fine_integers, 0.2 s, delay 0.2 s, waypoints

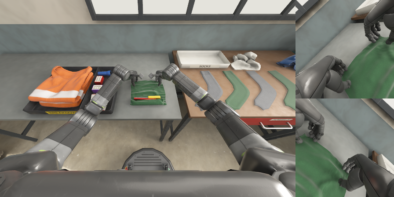R 620 -79 21, 5 3 -100, 98 21 6, 28, tips 15 25 125, 21 68 126, 4 69 125, -13 68 121, -27 71 110. L 618 97 21, 6 -3 -100, -98 20 -6, 28, tips 15 -25 125, 21 -69 126, 1 -66 125, -13 -69 122, -28 -71 109. Base. Head 0 52. Camera 92 0 562, 57 0 -82, 0 -100 0
62024,-7902,2136,19630,24273,898,2807,1514,2534,12464,2101,6822,12581,358,6861,12546,-1253,6846,12144,-2742,7053,10950,61820,9735,2071,-19699,24147,-958,2768,1490,-2470,12457,2140,-6883,12585,78,-6594,12488,-1297,-6920,12166,-2796,-7091,10896,0,0,0,17,9079

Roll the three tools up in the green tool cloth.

62034,-7843,1956,19710,24240,956,2859,1538,2488,12488,2183,6854,12560,361,6869,12544,-1249,6785,12145,-2735,7072,10951,61832,9800,2020,-19719,24130,-965,2707,1473,-2555,12439,2226,-6927,12653,17,-6554,12526,-1240,-6903,12183,-2789,-7098,10893,-5,0,0,14,9079
